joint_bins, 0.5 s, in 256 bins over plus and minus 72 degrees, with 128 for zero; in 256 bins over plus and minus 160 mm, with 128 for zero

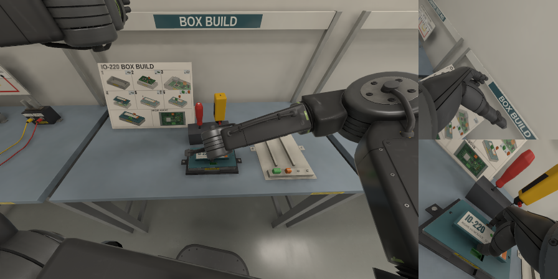R joints 105 9 -114 113 56 -70 104, 454 60 55, 0 -3 -100, 98 19 0, 24, tips 12 14 104, 12 62 105, 5 38 52, -9 36 47, -18 35 43. L joints 156 56 -127 124 -139 72 0, 544 246 483, 93 -37 -1, -37 -93 4, 81, tips 13 10 103, 18 -89 104, 3 -89 105, -11 -90 102, -24 -88 86. Torso joints 678. Base. Camera 132 15 497, 66 11 -74, 17 -99 0

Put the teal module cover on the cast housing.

126 130 128 129 125 131 130 28 128 128 128 128 128 128 128 128 128 128 128 128 128 128 128 128 128 128 128 128 128 128 255 128 128 128 128 128 128 128 128 128 128 128 128 128 128 128 127 128 128 128
